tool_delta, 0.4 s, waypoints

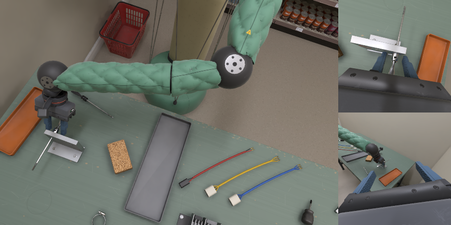R -504 486 611, 27 23 -94, -85 -40 -34, 110. L -300 771 268, -16 86 -48, -95 0 32, 44. Camera 847, 10 91 41, 99 -11 0

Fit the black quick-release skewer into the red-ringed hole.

R500500499500500500500 L488501449506500489500
